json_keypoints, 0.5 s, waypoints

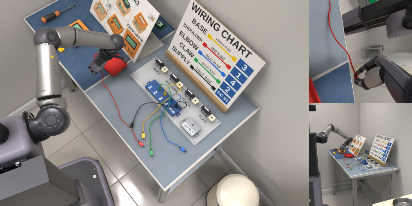R 355 -358 101, 39 24 -89, -55 83 -2, 2, tips 6 28 104, 14 47 105, 5 38 53, -8 36 47. Base. Camera -395 -319 1286, 38 -18 -91, -38 -93 2
{"arm": {"points": [308.1, -386.4, 207.0, 361.3, -366.7, 100.7, 349.1, -348.4, 100.3], "thumb": [5.9, 28.2, 103.6], "index": [13.5, 47.3, 104.8], "middle": [5.4, 38.3, 53.1], "ring": [-8.4, 35.8, 46.9]}, "base": [0.0, 0.0, 0.000]}

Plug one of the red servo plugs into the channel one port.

{"arm": {"points": [299.3, -338.6, 127.9, 382.6, -322.3, 42.5, 376.3, -303.3, 42.4], "thumb": [9.9, 38.5, 100.7], "index": [15.0, 38.1, 101.2], "ring": [-8.4, 35.9, 47.3]}, "base": [0.1, 0.0, 0.000]}
